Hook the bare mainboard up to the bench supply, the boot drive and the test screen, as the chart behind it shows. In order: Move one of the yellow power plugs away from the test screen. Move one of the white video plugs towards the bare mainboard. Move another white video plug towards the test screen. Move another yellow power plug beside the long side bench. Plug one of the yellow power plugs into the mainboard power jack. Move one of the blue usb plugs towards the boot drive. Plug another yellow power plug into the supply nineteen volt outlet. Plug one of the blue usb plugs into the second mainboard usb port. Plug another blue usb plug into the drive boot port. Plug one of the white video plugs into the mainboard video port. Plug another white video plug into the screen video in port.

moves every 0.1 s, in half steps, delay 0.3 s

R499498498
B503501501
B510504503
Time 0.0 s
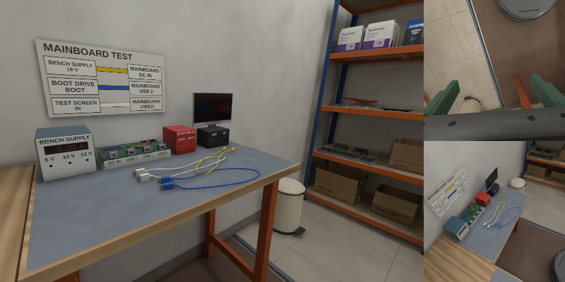C515 R667501354500600500411500454110e642396278

B519508506
B528511509
B537515511
B544518513
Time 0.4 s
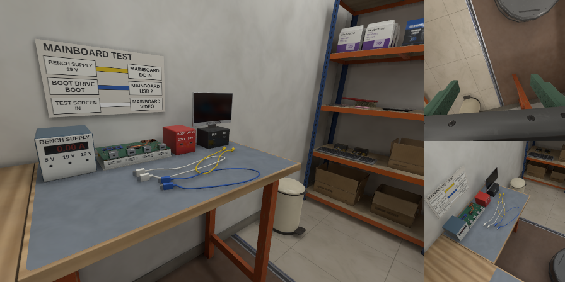C515 R663501357500600500411500454110e639396280

B550521515
B555523517
B559525518
B562526519
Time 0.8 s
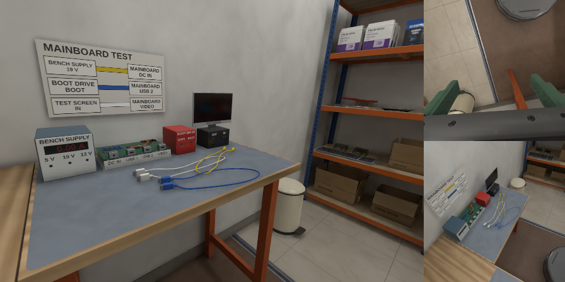C515 R645501369500600500413500451110e627396289

B562526519
B561525519
B559524519
B555523517
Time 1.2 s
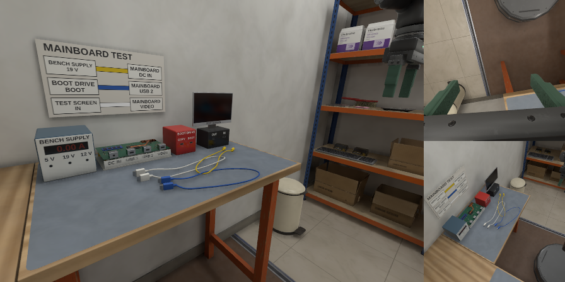C515 R611501389500600500416500445110e595396310

B550521515
B544518513
B536515511
B528511509
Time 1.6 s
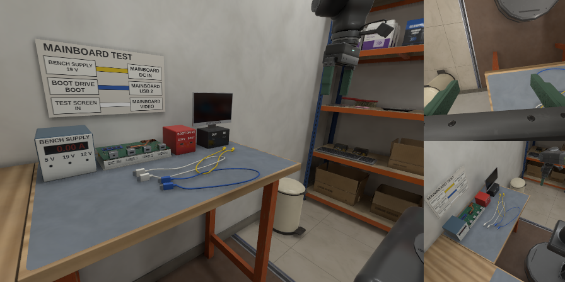C515 R586501403500600500419500441110e576396321

B519508506
B510504503
hold
hold
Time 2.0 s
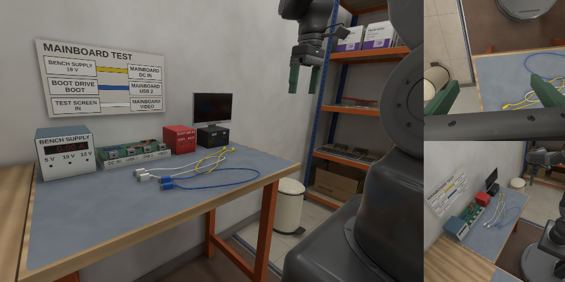C515 R568501411500600500421500439110e560396330

hold
hold
R498500499
hold
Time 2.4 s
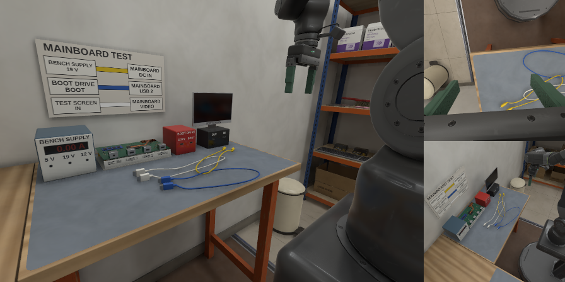C515 R567501411500600500421500439110e557396331

hold
R480498489505500503460
R460498479511500507460
R438498467516500512460
R423498459519500515500
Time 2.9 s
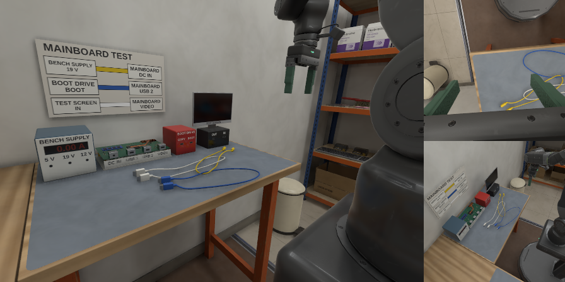C515 R566501411500600500421500439110e557396330

R413496455520500517460
R411496456520500519460
R411498456522500518468
R411498456522498518500
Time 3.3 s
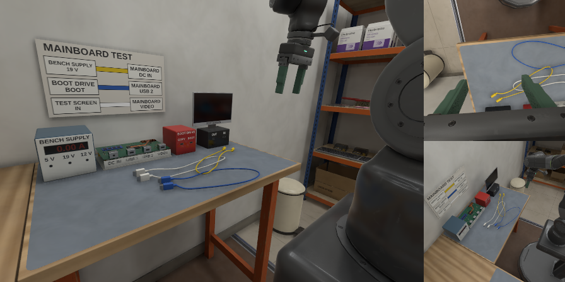C515 R554501405492599511421501439072e556393321

R416496459520498517500
R426496464517500516500
R441496470515500514500
R453498475512500511500
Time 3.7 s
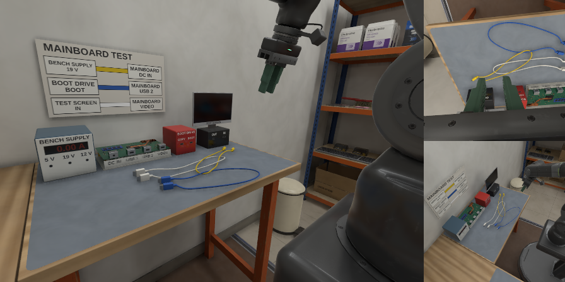C515 R532500395478593529421501438026e558391303

R466498483509500508500
R476498491
R488498495503498503500
hold
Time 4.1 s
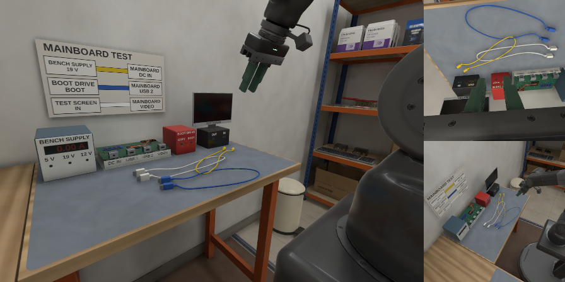C515 R520500389471588538421500439026e561391298

R500500500500500500500
R500500500
hold
hold
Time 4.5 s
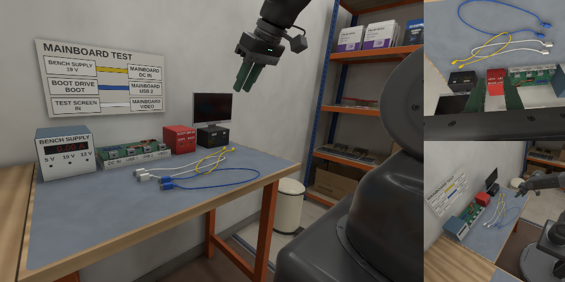C515 R518500388469586540421500438026e561391297

R500502500
R500510500e500510500
R500522500e501524498
R500532500e501534498
R500540500e500538500
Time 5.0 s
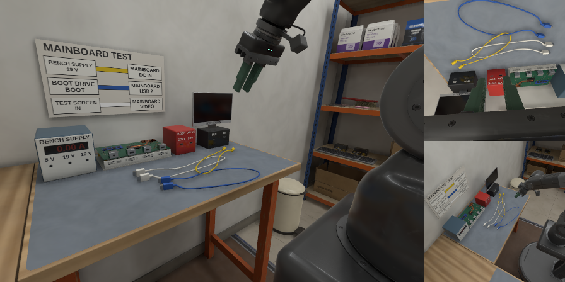C515 R518500388469587539421500438026e561391297

R500550500e495540506
R499552498e496542507
R499544498e499542502
R500540500e500540500
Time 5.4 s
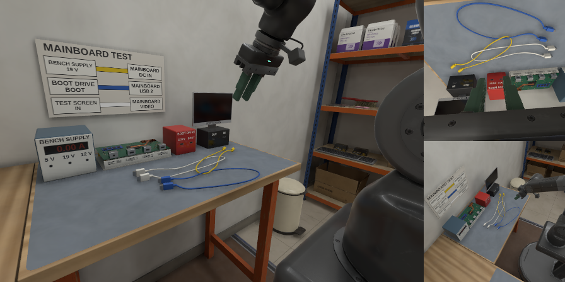C515 R518507388469587540421500438026e561398298

R500540500e500540500
R500538500e501540498
R500538500e501540498
R500540500e500540500
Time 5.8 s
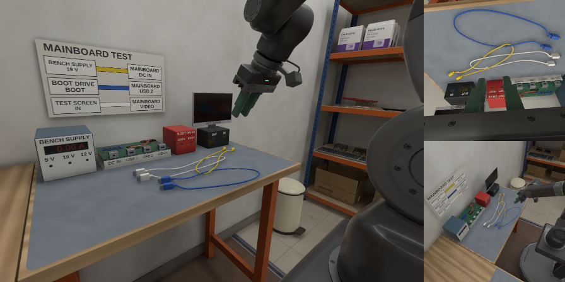C515 R518517388469587539421500438026e560407298

R500538500e502540499
R500538500e501540498
R500542500e500540500
R500542500e500542500
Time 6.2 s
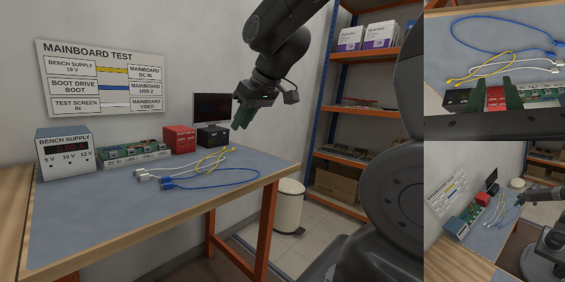C515 R518526388469587539421500438026e560416298

R500542500e500542500
R500538500e501542498
R500540500e500542500
R500538500e501542498
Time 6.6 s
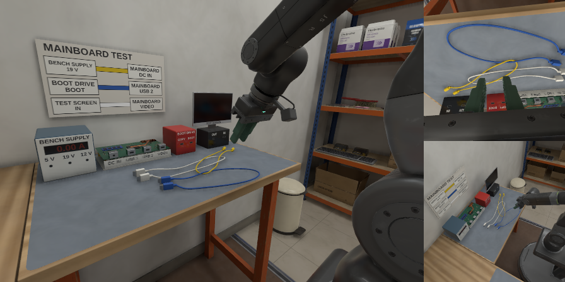C515 R517535388469587539421500438026e560425298

R499532498e506542492
R499520498e506532492
hold
R500502500
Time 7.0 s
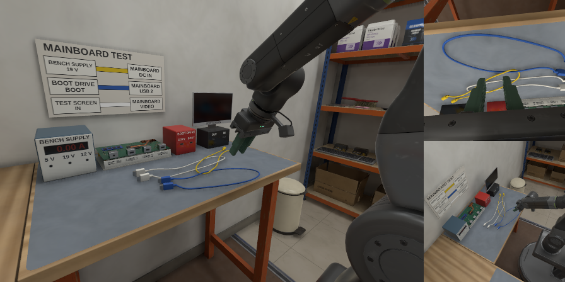C515 R517545388469587539421500438026e561437298

hold
hold
hold
R501482510498506499500
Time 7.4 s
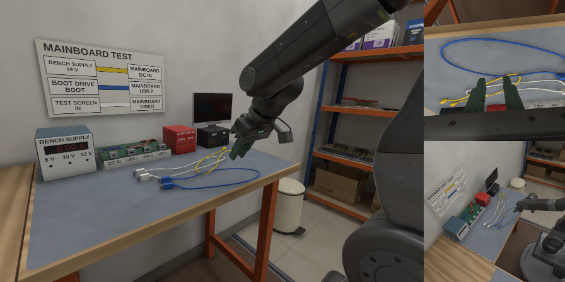C515 R517547388469587539421500438026e561438297

R500464527495514497500
R496466556494524495500
R494480583492532494500
R495492600490536495500
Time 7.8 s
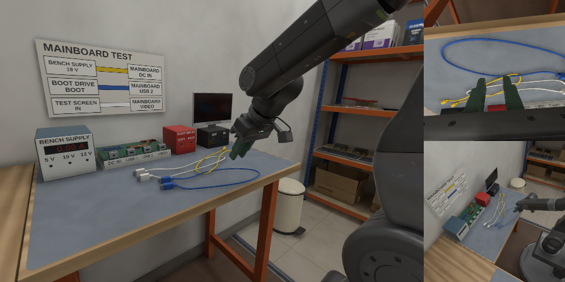C515 R518544390471587539419500441026e561438297

R495498602490536495500
R495504602491534497500
R495506602489536497500
R495510600489536497500
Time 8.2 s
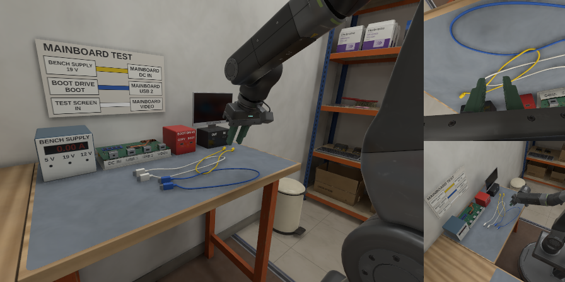C515 R517540408484591538408500462026e551440314

R495514600489536499500
R495518600489536499500
R496522597489534499500
R496528589492532500500
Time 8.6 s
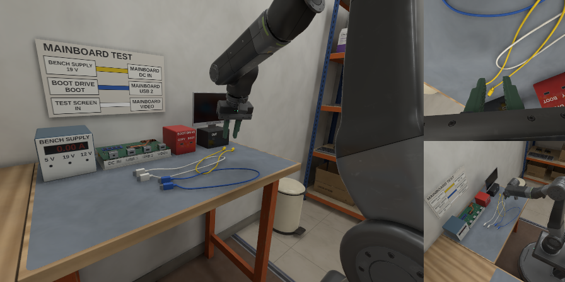C515 R516542428495594533401500485026e543444330

R497532578492530500500
R497536559492526502500
R498538540494520502500
R500530521498512501500
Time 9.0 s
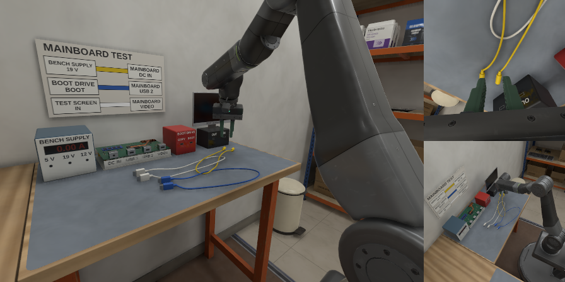C515 R515547450503597525401500511026e535455352

R500522508500506500500
R500510500
hold
hold
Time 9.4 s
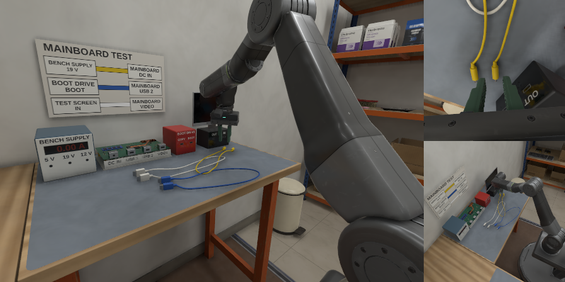C515 R514555460505598520404500527026e531464364

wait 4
R501496496
hold
hold
hold
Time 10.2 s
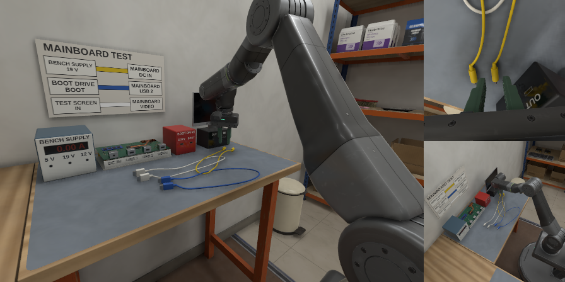C515 R514556460506598520404500528026e531465364

R499512502500502500500
R497524505500504500500
R499528504
R500524500
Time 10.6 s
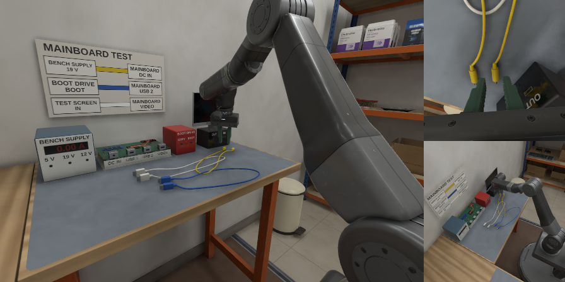C515 R514557460506598520404500528026e531465365

R501520498
R499514498
hold
hold
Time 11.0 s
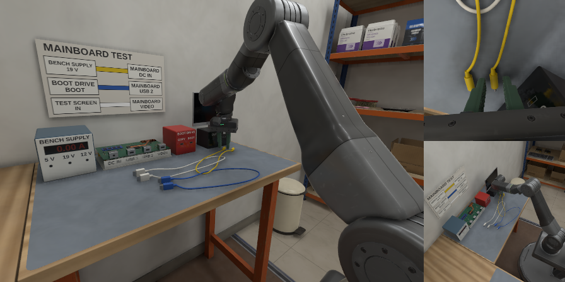C515 R514563461506598520404500529026e530467367

hold
R501498498500500500474
hold
hold
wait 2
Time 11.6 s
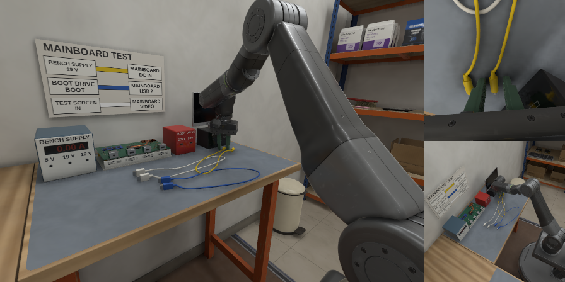C515 R514564461506598520404500529026e529468367

hold
R499486496
R499462490500496500500
R497436478500486500500
R493418464500474500500
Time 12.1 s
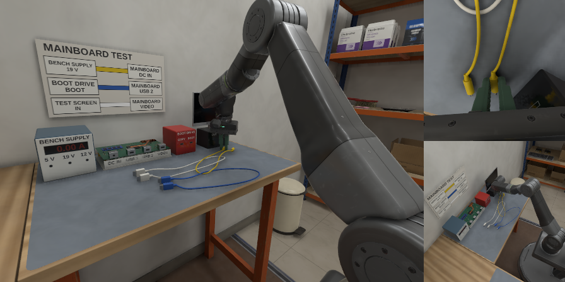C515 R514564461506598520404500529011e529468367

R489408451500466500500
R484408442500462500500
R478414434500462500500
R474420428500464500500
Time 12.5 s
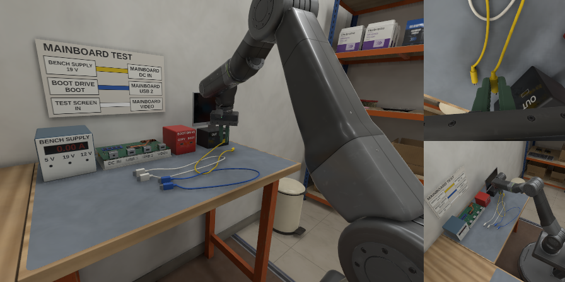C515 R513552456504598520402500519011e532462360

R468424424498464501500
R465432419498462501500
R460440418500462500500
R455448413500462500500
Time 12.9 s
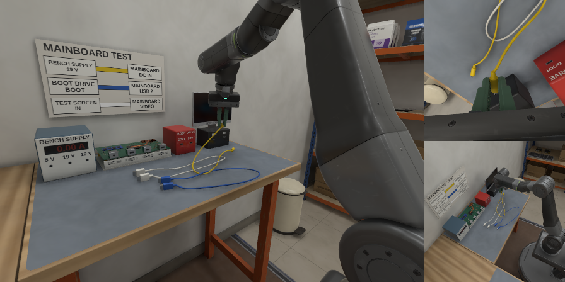C515 R509533443498598521400500490011e536451345

R450456411498462501500
R447464409498462501500
R445474410500462500500
R441482409500464500500
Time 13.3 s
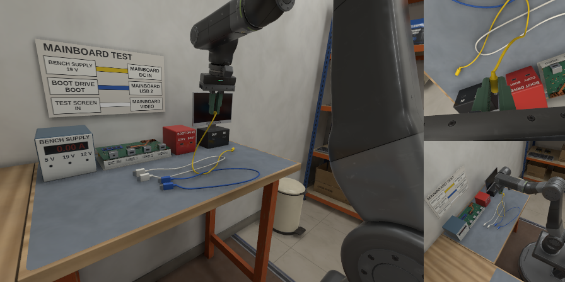C515 R500519425492598520407500462011e540444329

R437492410498464501500
R435502411498462501500
R436512413500462500500
R433518416501462502500
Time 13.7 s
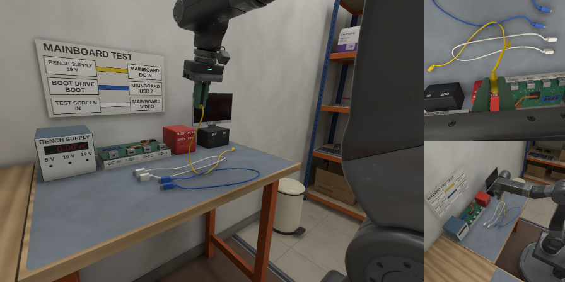C515 R485513402487598516424500435011e543441316

R434528420499462502500
R432536422498462501500
R434544426498464501500
R435552430500464500500
